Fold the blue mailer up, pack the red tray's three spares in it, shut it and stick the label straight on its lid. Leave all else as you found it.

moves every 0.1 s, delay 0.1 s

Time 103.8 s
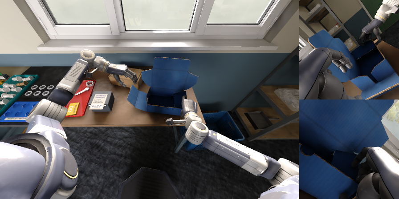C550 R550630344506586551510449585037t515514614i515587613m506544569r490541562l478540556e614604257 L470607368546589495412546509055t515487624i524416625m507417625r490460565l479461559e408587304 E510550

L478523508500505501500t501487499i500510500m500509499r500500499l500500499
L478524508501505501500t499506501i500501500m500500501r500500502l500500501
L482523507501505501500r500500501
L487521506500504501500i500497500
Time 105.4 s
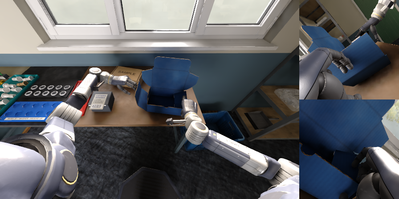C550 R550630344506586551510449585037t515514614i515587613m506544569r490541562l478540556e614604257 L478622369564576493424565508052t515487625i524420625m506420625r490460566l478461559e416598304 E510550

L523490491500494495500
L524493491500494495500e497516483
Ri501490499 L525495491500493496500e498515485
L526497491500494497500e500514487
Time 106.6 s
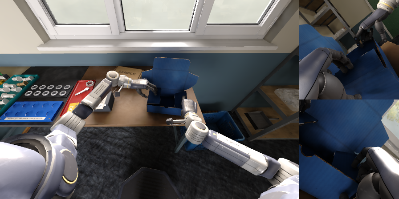C550 R550630344506586550510449586035t515514613i515585612m506544569r490541562l478540556e614604257 L504625363556583497417556504053t515487625i524419625m506419625r490460566l478461559e420604302 E510550

L502507498i500501500e503495506
L501503499500501501500i500501500e500496503
Lm500501501
hold
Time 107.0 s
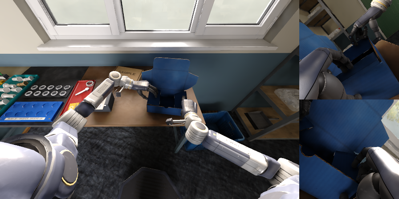C550 R550630344506586550510449586035t515514613i515585613m506544569r490541562l478540556e614604257 L504627363555584495417555507053t515487625i524419625m507419625r490460566l478461559e420603303 E510550

Lm500502501
Lt500499500i500501500
L501501499t500495500i500505500m500501500
L501502499500501501500m500500499
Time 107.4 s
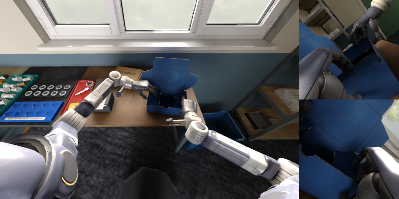C550 R550630344506586550510449586035t515514613i515585612m506544569r490541562l478540556e614604257 L504627363555584495417555507051t515486625i524420625m507419626r490460566l478461559e420603303 E510550

L501503499500502503500t500495500i499500500
L501504499501503504500t500493499i499503500m500505499
L501506499501503505500t500494499r500500499l500500499
L501506499501503505500i500506499m500506499r500500498
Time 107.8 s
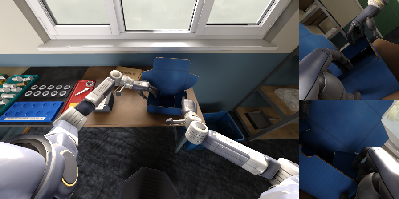C550 R550630344506586550510449586035t515514613i515585613m506544569r490541562l478540556e614604257 L504629363550586494414550510044t515481624i523421625m507421625r490460566l478461559e421601305 E510550

L500506499501504505500t500496499i500506499m500505499l501500498
L500506499501505506500t500496500r500500498
L500505499501504506500t500496500i500504500
L499506498501504506500i500504500m500502500
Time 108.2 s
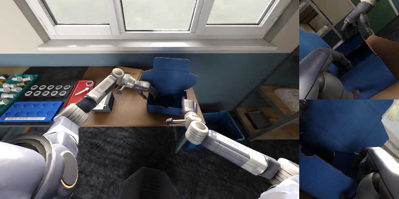C550 R550631344506586550510449586035t515514613i515585613m506544569r490541562l478540556e614604258 L503630363543590493411544516037t515478624i523425625m506426624r490459563l479461557e422598308 E510550

L499507498501504506500t500497500m500502500
L500507498500504506500t500497500i500504500m500503500
L499508498500504505500i500504500m500503500
L499508498500504505500t500496499m500503500
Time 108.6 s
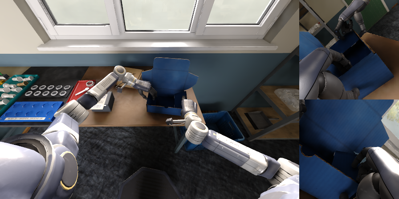C550 R550631344506586550510449586035t515514613i515585613m506544569r490541562l478540556e614604258 L502631363536593493410537522032t515475624i523428625m506428624r490459561l479461557e423595310 E510550

L499509498500503504500t500496499i500504500m500503500
L499509498499502503500m500503500
L500509498500502505500t500497500i500504500
L501509498501502509500i500505499m500503500
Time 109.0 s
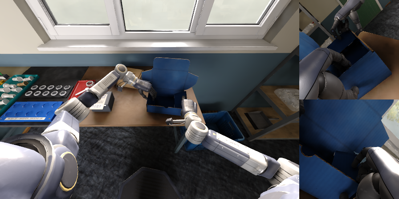C549 R550631344506586550509449586035t515514613i515585613m506544569r490541562l478540556e614604258 L502631363531595494409532526027t516472623i523429625m506431625r490459560l479461557e424593312 E510550

L502510497501502512500t500497500e504489508
L504511496502503514500t500496499i500505499m500503499e506485511
L504511496503505516500t500495499i500505499m500503499
L503512496504505517500t500494498i500505499m500504499r500500504l500499499
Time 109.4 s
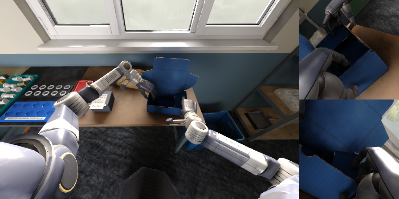C549 R550630344506586550510449586035t515514613i515585613m506544569r490541562l478540556e614604258 L502632363512599498406513531021t516469623i523432625m506434624r490459558l479461557e426586316 E510550

L502512496504505517500t500493498i500505499r499500503
L501512496504505516500t500492498i500505499m500503499
L501511497503505513500t500492498i500506499
L499509498503504510500t501490497m500502499r500500502
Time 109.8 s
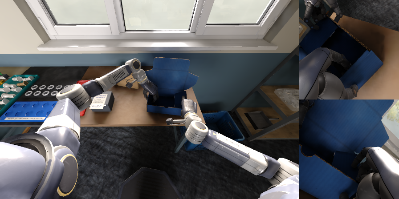C550 R550630344506586550509449586035t515514613i515585612m506544569r490541562l478540556e614604258 L502635362491599504408490537019t516469623i523433624m506437623r490459561l479460556e430581320 E510550

Lt501488497i499507499m500503500l500500499
Lt501488497i499507499
L500503499500500501500t501487497i499508499m500503500
Lt501486496i499509498m499504499
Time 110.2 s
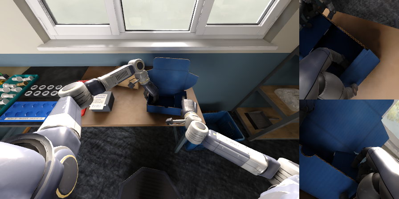C550 R550630344506586550510449586035t515514613i515585613m506544569r490541562l478540556e614604258 L502635362486599506409485538015t516467623i523435625m506438623r490459561l478460555e431580320 E510550

Lt501484495i499510498m499505499r500499499l501500499
Lt501482494i499511497m500506498
hold
Lt501480493i499512497m500506498r500500499
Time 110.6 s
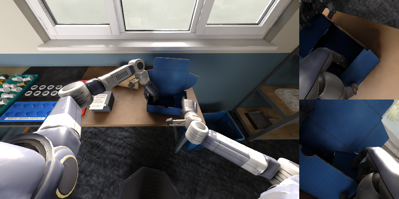C550 R550630344506586550510449586035t515514613i515585612m506544569r490541562l478540556e614604258 L502635362486599506409485538013t516466623i523436625m506440623r490458560l479460555e431580320 E510550

Lt501479492m499507497
R503505500 Lt502478491i498513496l500499499
R503502500 L500503499t502477491m500507497
R502497500 Lt502476490i498513495m500507497r500500499
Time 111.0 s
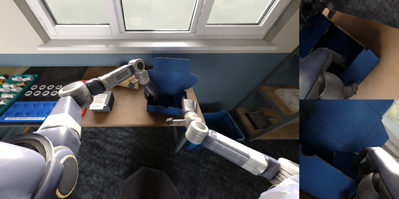C550 R550630344506587550510450586035t515514613i515584613m506544570r490541562l478540556e614604258 L502635362486599506409485538012t516465623i523437625m506441623r490458559l478459554e431580320 E510550

R501490499i500492499 Lt502475490i499514496m500508497
R498482498r500500499 Lt502474489r500500499l500500499
R492477498m500500499l501500499e498494514 Lt502473488i498514495m500508496
R483478498499500500500t500502499i500498499e492496523 Lt502472487i498515494r500500499
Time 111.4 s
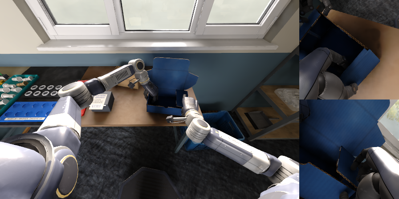C550 R549623344506587549510450586030t515516613i515577612m506544570r490541562l478540556e613602261 L501635362486599506409484538011t516465623i524438625m506442623r490458559l478459553e430580320 E510550

R473483497497500500500t500503499i500497499m500500498r500500499e483502531
R462489495495500500500t500503498i500497498m500500498r500501498l500501498e472506538 Lt502470486i498515494m499509496r500500499l501500499
R452495495493500501500t500496497i499505499m500500505r499501503l500500503e461506543
R447498495492500501500i499506500e454504544 Lt503469485i497516494m499510495r500500498
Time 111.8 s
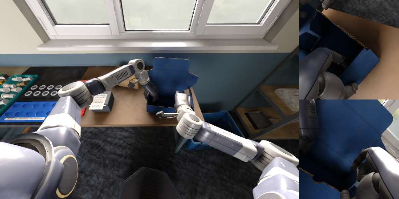C550 R533619342505590543511457590027t515518611i516575610m506544569r490541561l479540555e601604276 L501635362485599506409484538010t516465623i524438625m506442623r490458559l479459552e430580320 E510550

R445499494492500501500l500500503e450501541 Lt503468484i497517493
R447500496493499501500m500500502r500500502l500500502e450498535 Lt503467483m500510495r500500498l500499499
R451501499494499501500e454496528
R459503504496500501500r500499501l500499501e462495520 Lt503466482i498518493m500511494r500500498
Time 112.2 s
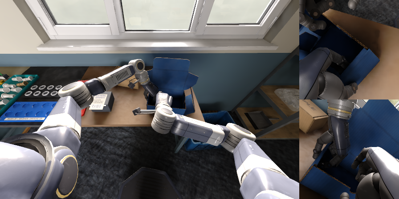C550 R508619340504595531511468594034t515513609i515580611m506544574r490541565l478540559e580603291 L501635362485599506409484538009t516464623i523439624m506442623r490457558l478458551e431580320 E510550

R469504511498500501500r500499501
R479505514
R487504511500499500500l501500500
R494502506
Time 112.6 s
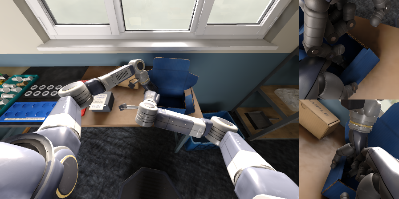C550 R500621344504595530511470595034t515513609i515580611m506544574r490540566l478539559e571601295 L501635362485599507409484538009t517464623i523439624m507442623r490456557l478458551e431580320 E510550

R498501502
hold
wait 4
R501499498
hold
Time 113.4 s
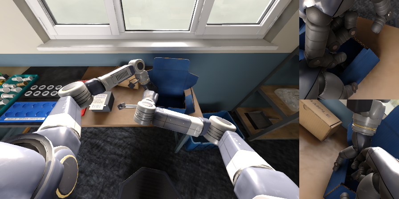C550 R500621345504595530510469595034t515513609i515580611m506544574r490540566l479539559e570601295 L501635362485599507409484538009t517464623i523439624m507442623r490456557l478458551e431580320 E510550

R501499498
hold
hold
R500503500
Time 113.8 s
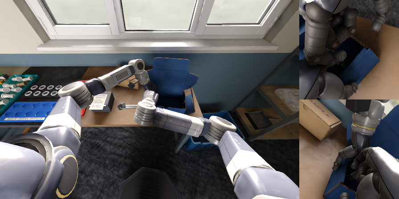C550 R500621345504595530510469595034t515513609i515580611m506544574r490540566l479539559e570602295 L501635362485599507409484538009t517464623i523439624m507442623r490456557l478458551e431580320 E510550

R499508500
R500512500500500501500
R500514500
R500513500
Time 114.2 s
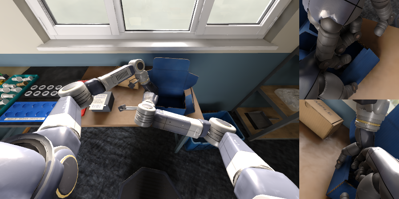C550 R499626345503595530510470595034t515513609i515580611m506544574r490540566l479539559e571604294 L501635362485599507409484538009t517464623i523439624m507442623r490456557l478458551e431580320 E510550

R501512499e502502498
R501514499500501500500
R501517499
R501517499
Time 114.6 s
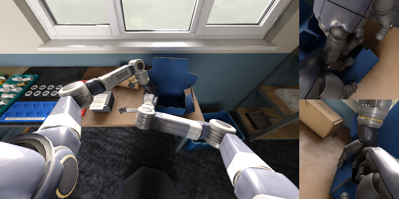C550 R499628346503594534511466593035t515513609i515582607m506544574r490540566l479539559e571605294 L501636363485599507409483538005t516463622i523442624m507445622r490456557l478458551e431580321 E510550

Ri500498504 Lt502467483m499507497
R501500501499500500500i500497505 L501500500500500500500
Ri500496506
R501502501
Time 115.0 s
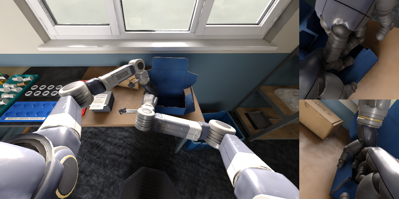C550 R499627346503594535511465593034t515513609i515580610m506544574r490540566l479539559e571605293 L501635362484598507409483538005t516463622i523441624m507445622r490456557l478458551e431579320 E510550

Ri500499503
hold
R501510498497500499500 L501502499
R503521497494500499500 L502503498499500498500
R503526497493500499500i499500502
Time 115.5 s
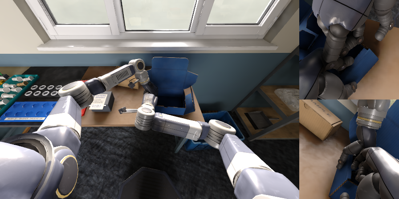C550 R499627346503594535511465593034t515513609i515580610m506544574r490540566l479539559e571605293 L501636363484599507409483538005t516463622i523441624m507445622r490456557l478458551e431580320 E510550

R503525497i500498504 L502503498499499498500
hold
R503522499493500499500i500495506
Ri500494507
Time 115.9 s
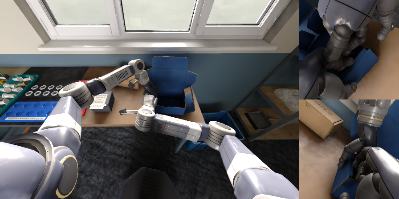C549 R499628346503594535511465593036t515513609i515584608m506544574r490540566l479539559e572606293 L501636363485599506409484538005t516463622i523441624m507445623r490456557l478458551e431580321 E510550

Ri500493507
hold
Ri500492507
Ri500492507
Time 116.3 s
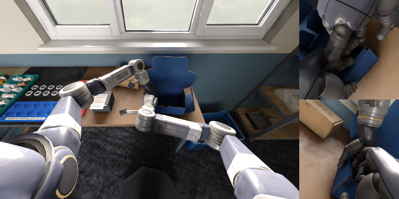C549 R499628346503593536510464593036t515513609i515583608m506544574r490540566l479539559e572606293 L501636363485599506409484538005t516463622i523441624m507445623r490456557l478458551e431580321 E510550

Ri500491507 Lt501475488i498511495m499503498
Ri500491507 Lt499481493i499508497m499500500
Lt499486495i499506498m500498501
Ri500491506 Lt498489497i500504499m500496502
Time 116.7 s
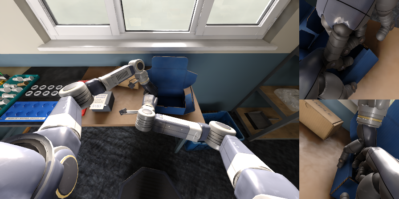C549 R499628346503593536511464593035t515513609i515582610m506544574r490540566l479539559e572606293 L501636363485599506409484538006t516464623i523441624m506445623r490456557l478458551e431580321 E510550

L502502499t498491497i500502499m500499500
Lt498492497i500501499m500499499
Ri500491505 Lt499493498m500499500
Lt499494498i500499500
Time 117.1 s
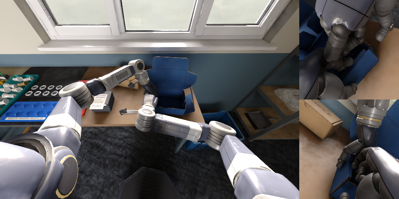C549 R499628347503593536511464593035t515513609i515582610m506544574r490540566l479539559e572606294 L501636363485599506409484538009t515466623i523441624m506443623r490456557l478458551e431580321 E510550

R501525499
R501528499i501490505 Lm500499500
R501531498 Lt501494499
R501533498
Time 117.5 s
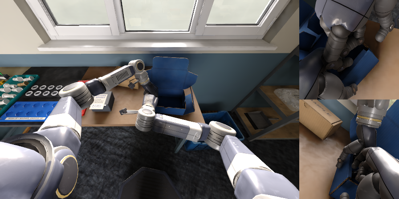C549 R499628347502593537511463592035t515513609i515582610m506544574r490540566l479539559e572606293 L501636363485599506409484538011t515466623i523440624m506441624r490456556l478458551e431580321 E510550

R501536498
R501536499e500504496 Li500501500m500501500
R500502503500500500500i501489506 L500502502500500500500t501493498
R499501503499500500500i501488506
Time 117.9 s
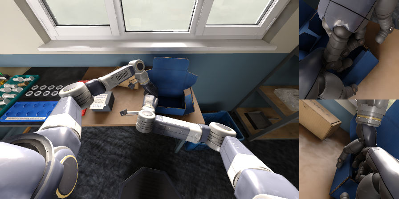C549 R499628347502592539511461591035t515513609i515582610m506544574r490540566l479539559e572606294 L501636363486599506409484538011t515467624i523441624m506441623r490456556l478458551e431581322 E510550

Ri501490502
Ri500496501 Li500501500
Ri500498500 Lt498494498i500502500
R501508498i500499499 L500500500t499490497i499504499m500502499r500501500
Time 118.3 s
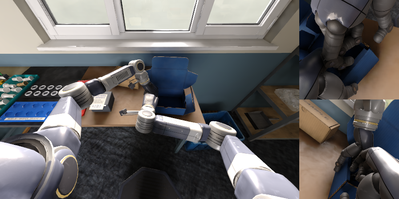C550 R499627347502592540512460591031t515513609i515575614m506544574r490540566l479539559e572606292 L501636362485599506409484538010t516466624i523440624m506441623r490457556l478458551e431580320 E510550

R501507496496500499500i500500499 Lt501477491i498510497m500508497r500501501l500501501
R501505494494499499500i500500499 Lt503464482i497516493m499514493
R501502492492499499500i500499499 Lt503464481i498516493r500501500
R501500491492499499500i500498499 L501500499499499499500t503464481i498517493m499511495l500499500
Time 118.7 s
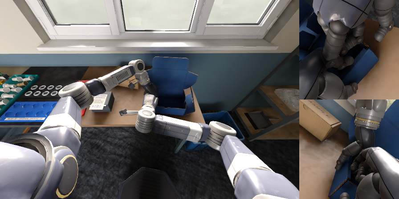C550 R499627345502593536510464593034t515513609i515580612m506544574r490540566l479539559e572605292 L501636362485599506409484538004t517464623i522443624m506446622r490456556l478459552e431580320 E510550

R501500491494499499500 L501500499499498499500
R501501493495499499500i500498499
R501504495 Lt502463480r500500499l501500499
R500507496 Lm500510494
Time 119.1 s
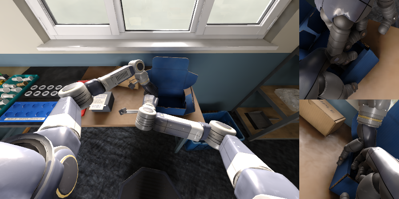C550 R500627342503596529509471595034t515513609i515580611m506544574r490540566l479539559e571605292 L501636362485599506408484537004t517464624i522443624m505447622r490456556l478458551e431580320 E510550

R500511496i500498499
R500515497
R500519497
R500521497i500495502
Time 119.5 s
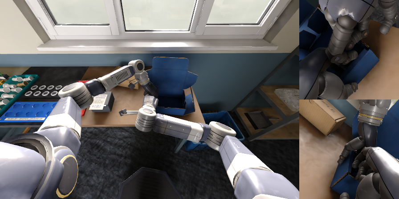C550 R500629343503595531509469595035t515513609i515583607m506544574r490540566l479539559e572607292 L501636362485599506408484537004t517464624i522443624m505447622r490456556l478458551e431580320 E510550

R500522497i500494504
R500522497495500499500i500492506
R500522497 Lt501464480
Ri500491508
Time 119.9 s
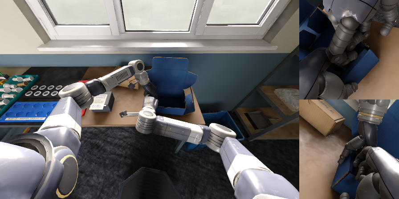C549 R499629343502594534510466594036t515513609i515584606m506544574r490540566l479539559e572608291 L501637363485599506408484536004t516464624i522443624m506447622r490456556l478458551e431581321 E510550

Ri500490508
Ri500490508
Ri500490508
Ri500490508 Lt500464481i498517492
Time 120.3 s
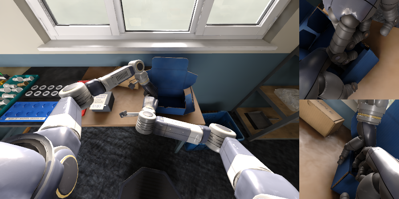C549 R499629343502594534510465593035t515513609i515583608m506544574r490540566l479539559e572608292 L501637363485599506408484536004t516464623i522443624m506446622r490456556l478458550e431581321 E510550

Ri500489508 Lt499468484i498515494m500510495
R501524497 Lt497475489i499511496m500506497
Lt496480492i499508497m500503498
Lt495484494i499506497m499502499
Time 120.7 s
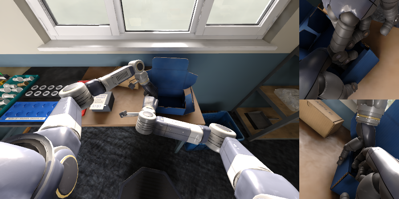C549 R499628343502594535510465593035t515513609i515582611m506544574r490540566l479539559e572608292 L501636363485599506408484536005t516464624i523442625m506446623r490456556l478458550e431581321 E510550

Ri501489505 Lt495487495i499505498m500500499
Lt495489496i499504498m500499500
Lt496490497i500504499m500499501
Ri501488505 L501500500t496491497i500503499m500498501
R500527497i501488504 Lt497492498m500499501
R500528497 Li500502499
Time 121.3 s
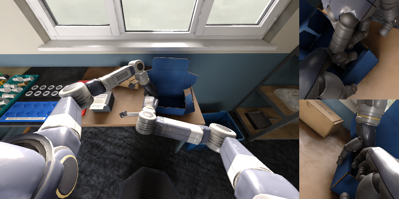C549 R500628343502593535510465593035t515513609i515582611m506544574r490540566l479539559e572608292 L501636363485599506408484536008t514466624i523442625m506444623r490456556l478458550e431581321 E510550

R500531497 Lt498492497
R500534497i501487504 Lt498492497
R500536497 Lm500499500
R500537497 Lt499492498
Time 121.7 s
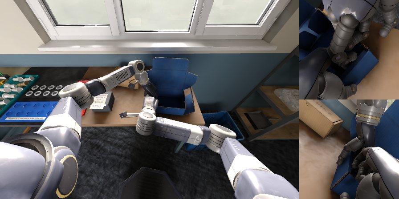C549 R499629344502593537510463592035t515513609i515583609m506544574r490540566l479539559e572608291 L501636363486599506408484536008t514466624i524442624m506444624r490456556l478458550e431581321 E510550

R500501502499500500500i501485505 L500501502
hold
Ri502487501
Ri501494500
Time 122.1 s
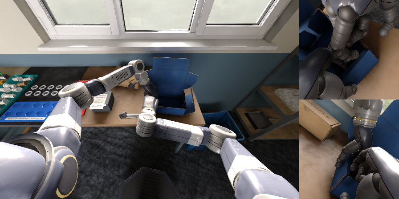C550 R500627344501592540511460591031t515513609i516574613m506544574r490540566l479539559e572608290 L501636362486599505408485537008t515466624i524442624m506443624r490456555l478458550e431580320 E510550

Ri501496500
R500507497496500499500i501497499 L500501500t499483494i498507498m500505498r500501502l500500502
R500504496494500499500i500499499 Lt502470487i497514495m499511495
R499497494492499499500i500499499 Lt503463480i497518492m499514492r500501501
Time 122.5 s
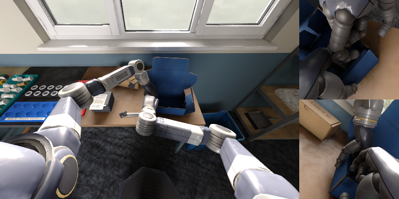C550 R500627343502593537511463592031t515513609i516575613m506544574r490540566l479539559e572608291 L501636362486599505408485537006t515465624i523442624m506445623r490456556l478458551e430580320 E510550

R498487490491499499500i500499499 Lt503463480i497518492m499511494l501500500
R507477492491495499500i500502498 Lt503462479i497519491m500512493
R522471497491488498500i499505499e526486503 Lm501512494r500501500l500500499
R537470504489481498500i499505499e543484497
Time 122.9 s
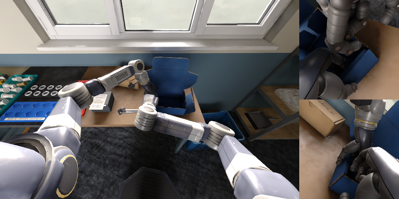C550 R504619340502597524501476597032t515513609i516576611m506544574r490540566l479539559e575604292 L501636362486599506408485536004t516465624i527444624m506447622r490456556l478458551e431580319 E510550

R547470509486475499500e551484490 Li493517493
R551471511487471499500e550484485
R550474512489470500500e543484484
R548479512492469500500
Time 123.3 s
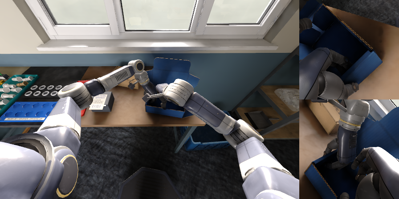C550 R521608344499600507467493594034t515513609i515580611m506544574r490540566l479539559e595597287 L501636362486599506408484536004t518465624i527445624m509447622r490456555l478458551e430580319 E510550

R546483511496468501500
R545486511499467502500
R545488512501467503500
R544490512502468504500 Lm497511494
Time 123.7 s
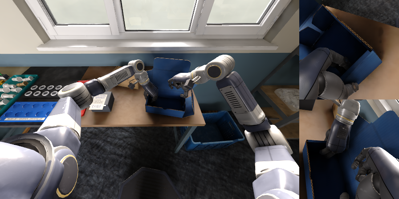C550 R541601349495600501428496569034t515513609i515580611m506544574r490540566l479539559e605593282 L501636362486599506408484537004t517465624i527445624m508447622r490456555l478458551e430580319 E510550

R544491511503469506500
R544492508505473510500
R544494506507479516500
R539497503506485517500
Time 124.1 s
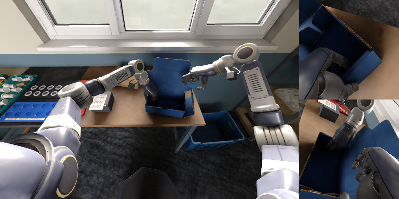C550 R560597354482598502407482533034t515513609i515580611m506544574r490540566l479539559e607590282 L501636362486599506408484537004t518465624i527445624m509447622r490456555l478458551e430580319 E510550

R528499501505491514500 Li493517491
R515499500503495508500
R505500500501498503500
R500499500
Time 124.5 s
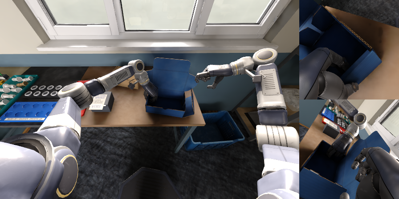C550 R570596355464593505409463520034t515513609i515580611m506544574r490540566l479539559e606589283 L501636362485599506408484537004t518465624i521446623m508447623r490456555l478458551e430580319 E510550

hold
hold
hold
R499500499 Lt500460478i499515493
R498500499e502497499
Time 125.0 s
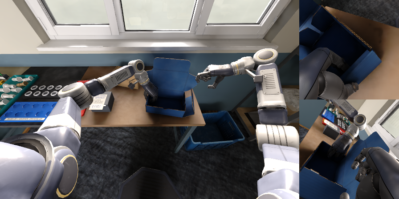C550 R570596355464593504409464520034t515513609i515580611m506544574r490540566l479539559e606589283 L501636362486599506408484537004t517465624i521446623m508447623r490456555l478458551e430580319 E510550

hold
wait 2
Rt500500501i500502502m500500501
Rt501496507i501507508m499501511
Rt502488513i502516513m499514535 Lt499460478
